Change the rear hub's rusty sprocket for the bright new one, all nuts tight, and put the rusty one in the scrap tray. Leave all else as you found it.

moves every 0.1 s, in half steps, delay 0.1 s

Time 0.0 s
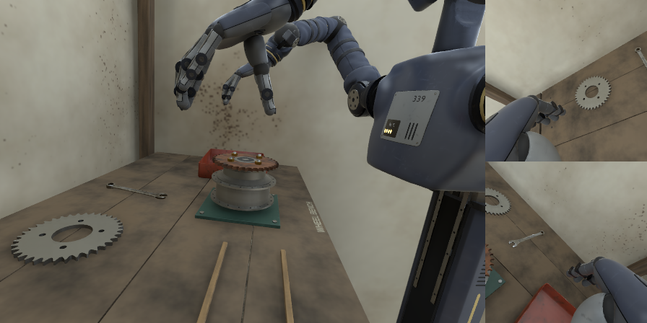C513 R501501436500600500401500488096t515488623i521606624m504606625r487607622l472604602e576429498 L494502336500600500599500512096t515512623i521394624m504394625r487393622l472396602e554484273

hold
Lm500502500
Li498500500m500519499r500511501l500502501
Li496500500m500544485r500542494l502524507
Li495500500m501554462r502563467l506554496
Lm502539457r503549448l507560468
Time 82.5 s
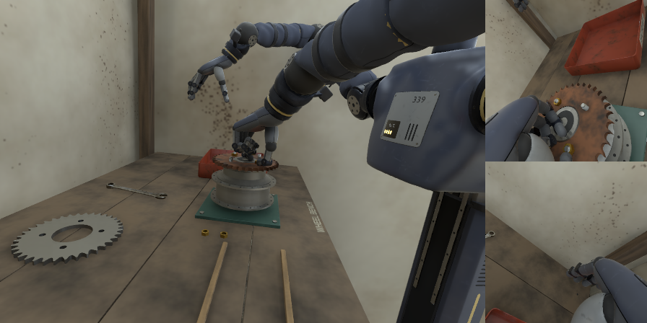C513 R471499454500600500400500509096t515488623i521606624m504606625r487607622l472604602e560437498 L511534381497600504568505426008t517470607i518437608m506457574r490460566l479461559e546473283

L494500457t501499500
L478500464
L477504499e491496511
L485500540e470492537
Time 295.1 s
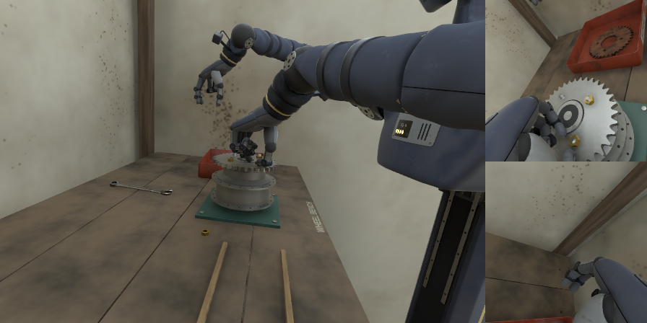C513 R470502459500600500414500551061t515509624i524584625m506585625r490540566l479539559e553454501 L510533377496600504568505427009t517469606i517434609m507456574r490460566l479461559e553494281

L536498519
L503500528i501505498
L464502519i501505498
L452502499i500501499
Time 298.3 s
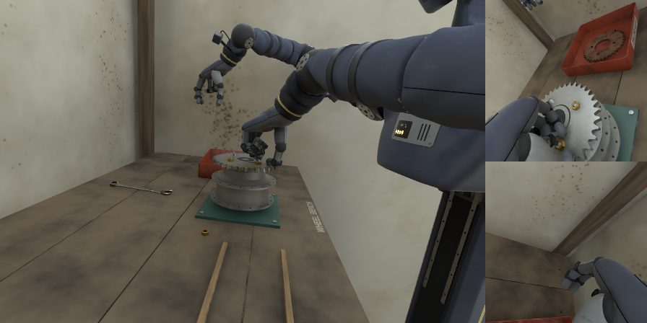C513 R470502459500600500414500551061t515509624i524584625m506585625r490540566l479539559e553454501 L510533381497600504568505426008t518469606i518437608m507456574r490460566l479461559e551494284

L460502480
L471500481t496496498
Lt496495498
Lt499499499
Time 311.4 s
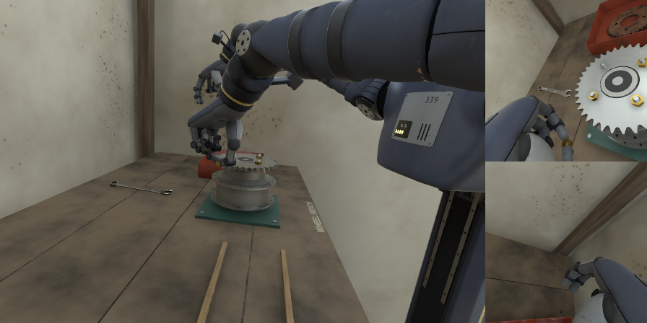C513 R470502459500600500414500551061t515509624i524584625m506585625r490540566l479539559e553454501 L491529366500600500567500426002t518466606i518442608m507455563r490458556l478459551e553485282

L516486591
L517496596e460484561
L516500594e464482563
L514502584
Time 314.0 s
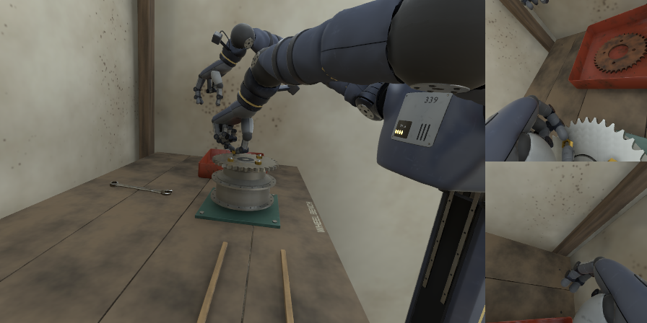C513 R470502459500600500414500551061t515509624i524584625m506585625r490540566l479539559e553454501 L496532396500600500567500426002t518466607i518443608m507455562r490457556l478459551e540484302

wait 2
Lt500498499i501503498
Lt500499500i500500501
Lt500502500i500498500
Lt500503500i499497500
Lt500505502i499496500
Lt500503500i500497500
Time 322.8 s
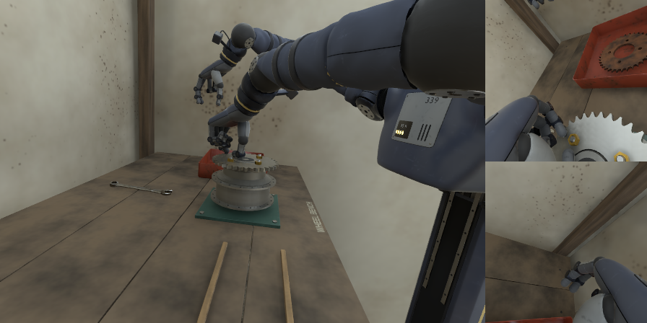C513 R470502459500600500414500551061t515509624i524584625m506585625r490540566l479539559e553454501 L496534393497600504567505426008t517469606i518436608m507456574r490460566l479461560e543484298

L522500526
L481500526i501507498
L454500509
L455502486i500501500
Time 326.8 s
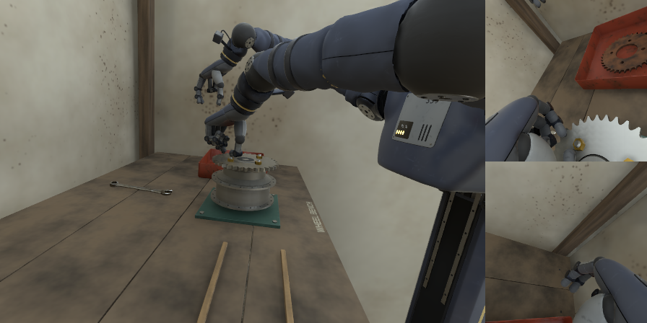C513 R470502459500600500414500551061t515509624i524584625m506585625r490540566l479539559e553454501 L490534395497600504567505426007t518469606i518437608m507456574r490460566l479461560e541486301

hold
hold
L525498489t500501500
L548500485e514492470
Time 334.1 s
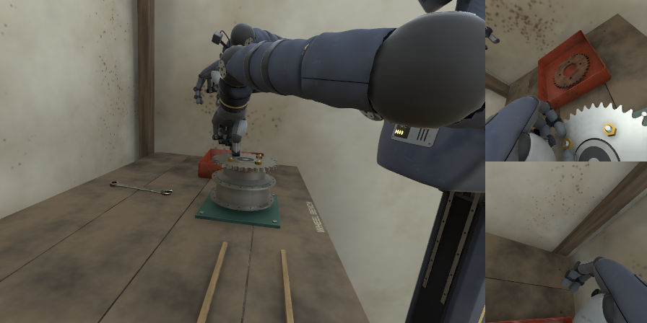C513 R470502459500600500414500551061t515509624i524584625m506585625r490540566l479539559e553454501 L496534396500600500514500401010t518471606i518435608m506456572r490460562l478460557e539491305

L501492498m500500502r500500502
L501478496500492500500r500500502
L499464494500484500500r500500502l500500501
L500470487500468500500r500500502e508466481
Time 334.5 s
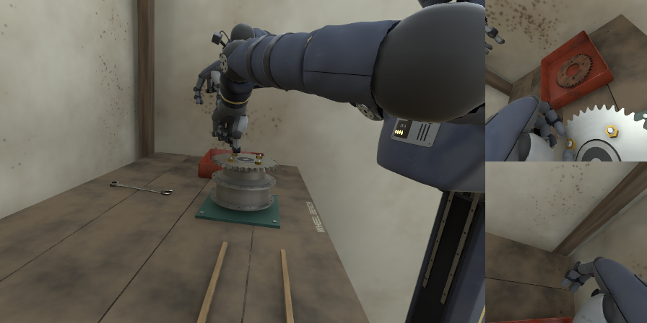C513 R470502459500600500414500551061t515509624i524584625m506585625r490540566l479539559e553454501 L496528395500600500523500403010t518470606i518435608m506457574r490460565l478461559e539489304

L500486482500452500500e514464470
L499496476500444500500e516462471
L499500476500442500500
L499500476500440500500
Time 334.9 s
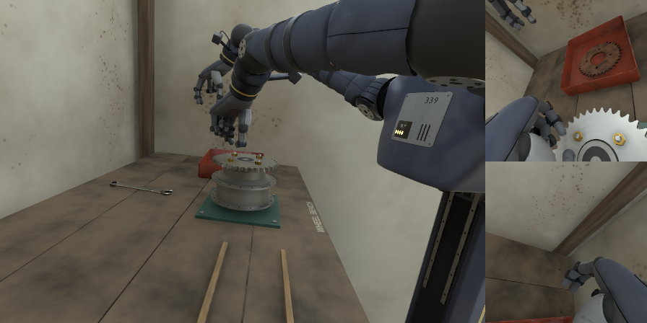C513 R470502459500600500414500551061t515509624i524584625m506585625r490540566l479539559e553454501 L495527391500600500557500418010t518470606i518435608m506457574r490460566l478461559e543481298

L499500476500440500500
L501500477500440500500
L499500476500440500500
L499500476500440500500
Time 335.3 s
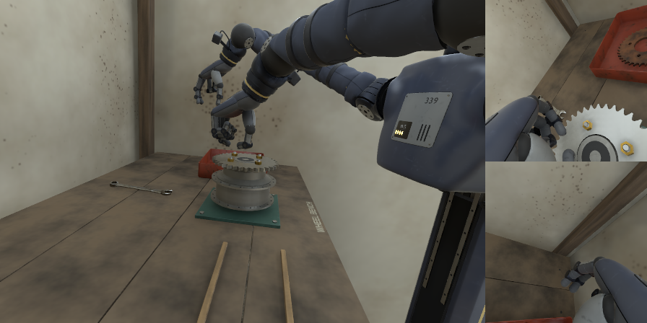C513 R470502459500600500414500551061t515509624i524584625m506585625r490540566l479539559e553454501 L495527384500600500590500456010t518470606i518435608m506457574r490460566l478461559e544476297

L499500476498440499500
L499506479498448499500e493482521
L500510484500458500500
L499516492500472500500
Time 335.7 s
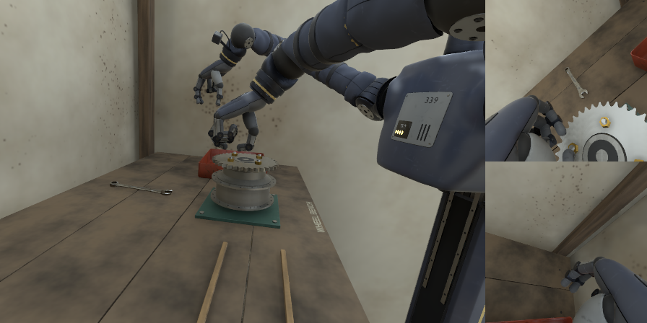C513 R470502459500600500414500551061t515509624i524584625m506585625r490540566l479539559e553454501 L495528381500600501599500488010t518470606i518435608m506457574r490460566l478461559e543473300

L501526496
L500524497
L500518500
hold
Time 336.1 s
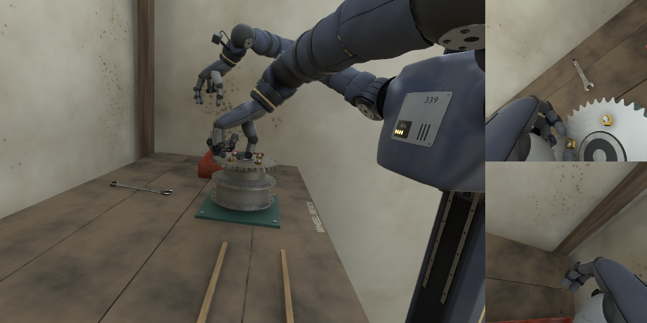C513 R470502459500600500414500551061t515509624i524584625m506585625r490540566l479539559e553454501 L495533380500600500600500493010t518470606i518435608m506457574r490460566l478461559e542475300

hold
L500500500
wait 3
Lt500495500i501505500
hold
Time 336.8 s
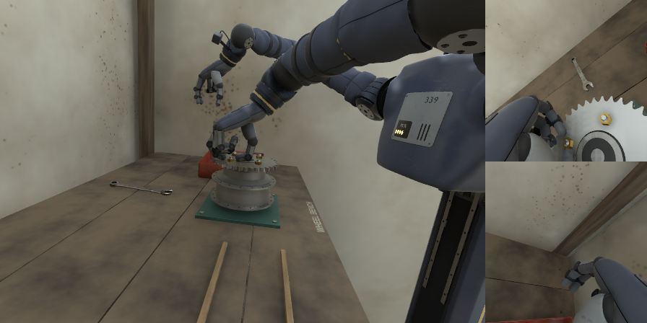C513 R470502459500600500414500551061t515509624i524584625m506585625r490540566l479539559e553454501 L495534380500600500600500493006t518468606i518438608m506456574r490460566l478461559e542475300

Li501505500
Li500505500
Lt500499500i500505500
Lt500502499i500502499
Lt500495496i501507495m500500498r500500498l501500499
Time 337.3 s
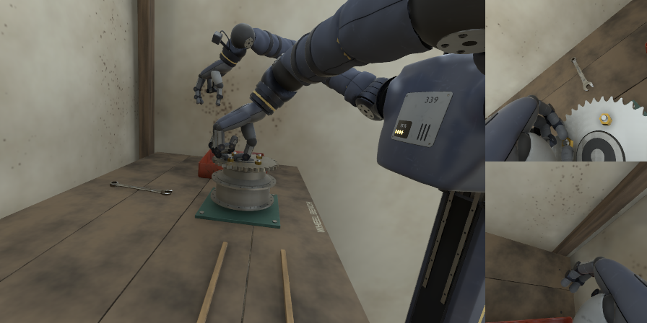C513 R470502459500600500414500551061t515509624i524584625m506585625r490540566l479539559e553454501 L495533380500600500600500493002t518466606i518442608m506456574r490460566l478461559e542475300

Lt501489493i502512492m500500497r500500497l501500497
L503500500500512500500t502486493i503514491m500500497r500500497
L502500501500544500500t502486493i504516491m500500497r500500497l501500497
L502500501500572500500t501485492m500500497r500500497e520512457
L502502501500584500500m500500497r500500497l501499498
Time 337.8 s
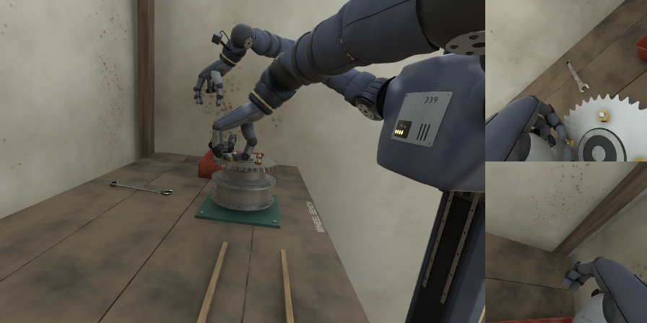C513 R470502459500600500414500551061t515509624i524584625m506585625r490540566l479539559e553454501 L494533380501600500593499464001t518465606i518442608m506456569r490460561l479461555e545477295

L500502503500584500500i504516490m500500497r500500497l500500498
L500502503502580501500
L502502501502572501500m500500497r500499497l500500498
L502502501502542501500
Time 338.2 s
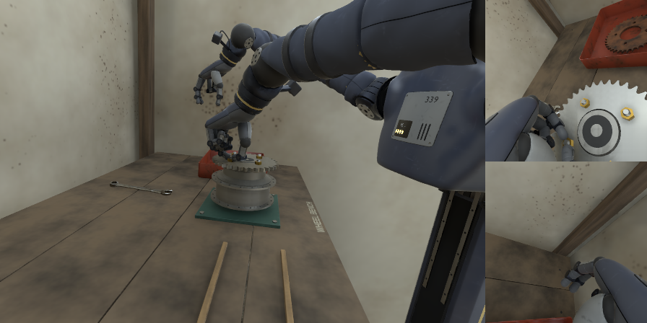C513 R470502459500600500414500551061t515509624i524584625m506585625r490540566l479539559e553454501 L494533380500600500562500422001t519465606i518442608m506456566r490460559l479461553e547482291

L502502501500514500500
Lm500499498r500499499l500499499
hold
Lt500489494i503512493
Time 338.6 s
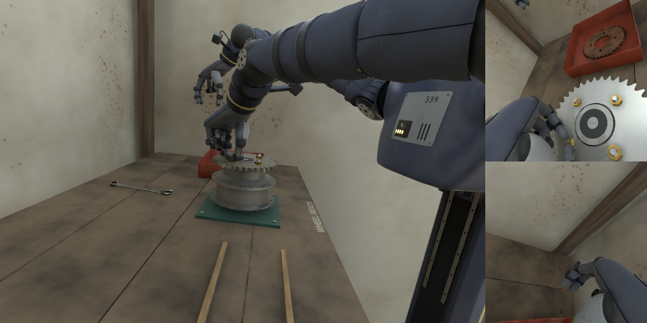C513 R470502459500600500414500551061t515509624i524584625m506585625r490540566l479539559e553454501 L494533380500600500553500415002t519466606i518442609m506455563r490459557l478460551e546483291

Lt500497498i501504498m500501501l500501500
Lt500501500i499499500r500501500l500501501
Lt500502500i497498500
Lt501504501i499496500
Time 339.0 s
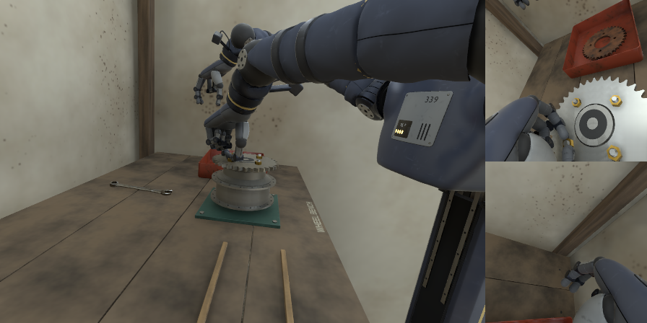C513 R470502459500600500414500551061t515509624i524584625m506585625r490540566l479539559e553454501 L494534381500600500552500415003t519467606i518441609m506456564r490459557l478460552e546483291

Lt500505501i499495500m500500501r500500501
Lt499503500i499495499m500500505r500500503l500500503
Lm500500506r500501504l501500503
Lt499500500m500500506r500500506
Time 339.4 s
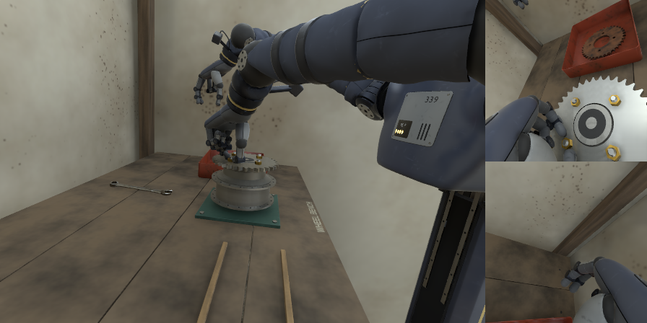C513 R470502459500600500414500551061t515509624i524584625m506585625r490540566l479539559e553454501 L494534381500600500552500415010t519471606i517435608m506457568r491460560l478461554e546483291

Lt499500500m500500505l500500502
Lm500500504r499499503
L500498500r500500502l500500502
Lr500500502
Ll500500502
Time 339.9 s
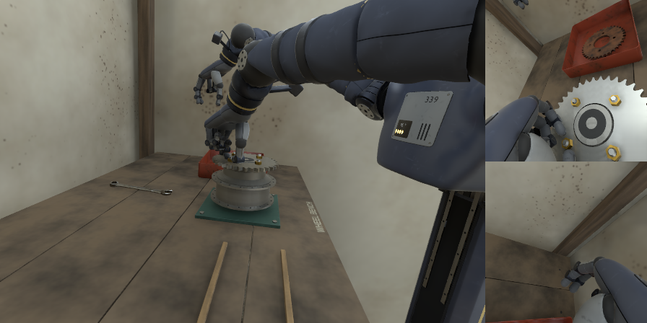C513 R470502459500600500414500551061t515509624i524584625m506585625r490540566l479539559e553454501 L494533381500600500552500415011t518471606i517434608m506457574r490460566l478461559e546483291

Ll500500502
hold
Ll501500501
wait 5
L502500501
hold
hold
L500498500t500501500i500499500
L500492500t499509501i499491500
L501482498
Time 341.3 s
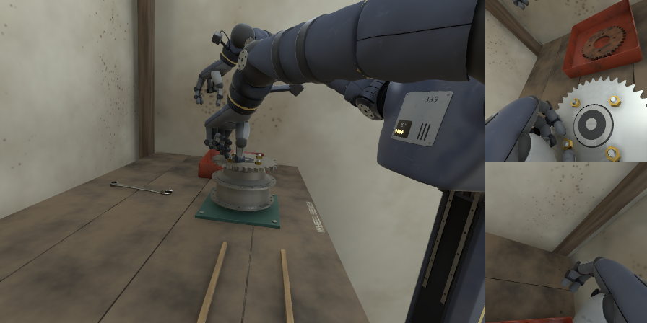C513 R470502459500600500414500551061t515509624i524584625m506585625r490540566l479539559e553454501 L494533381500600500552500415012t518472606i517433608m506457574r490460566l479461559e546483291

L506464492500498500500t499507501e507474495
L516448484500494500500t499503499
L528436472500488500500
L541432459500484500500
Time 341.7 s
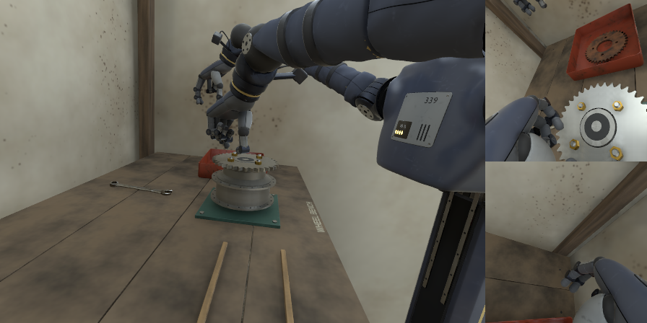C513 R470502459500600500414500551061t515509624i524584625m506585625r490540566l479539559e553454501 L498522377500600500557500418025t516481607i516425608m506457574r490460566l479461559e550477287

L547432453500482500500
L544438456501482498500
L532454467500488497500
L522472479498492499500e523476485
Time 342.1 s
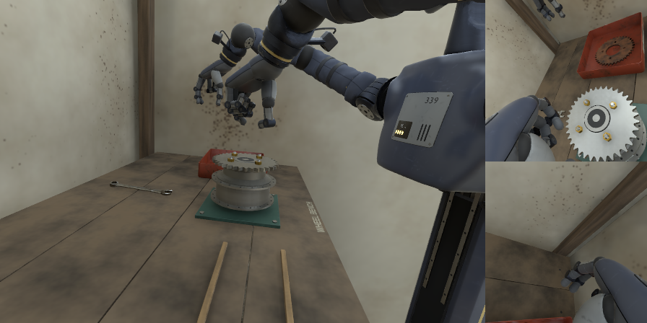C513 R470502459500600500414500551061t515509624i524584625m506585625r490540566l479539559e553454501 L506510369500600501566501425025t516481606i516425608m506457574r490460566l479461559e559471279

L510486490e513486490
hold
hold
hold
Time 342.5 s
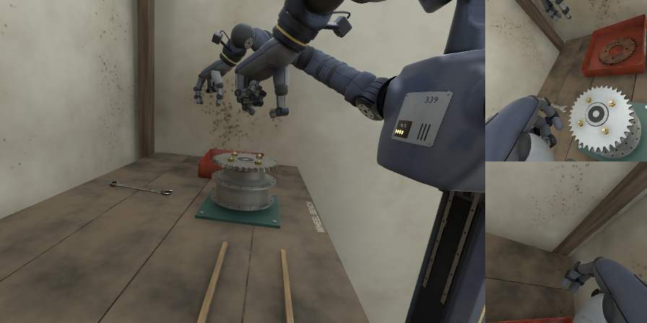C513 R470502459500600500414500551061t515509624i524584625m506585625r490540566l479539559e553454501 L508508367500600500567500426025t516481606i516425608m506457574r490460566l479461559e560469277

hold
hold
hold
hold
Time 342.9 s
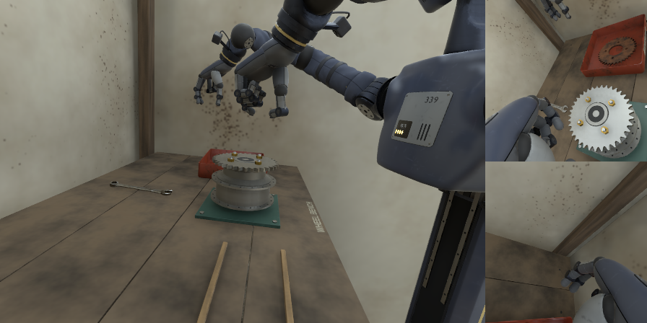C513 R470502459500600500414500551061t515509624i524584625m506585625r490540566l479539559e553454501 L508508367500600500567500426025t516481606i516425608m506457574r490460566l479461559e560469278

hold
hold
hold
hold
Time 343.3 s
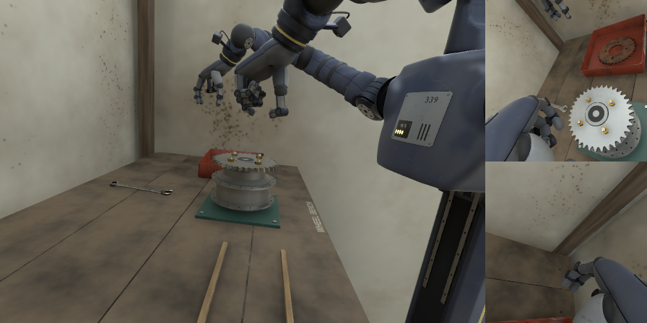C513 R470502459500600500414500551061t515509624i524584625m506585625r490540566l479539559e553454501 L508508367500600500567500426025t516481606i516425608m506457574r490460566l479461559e560469278

done
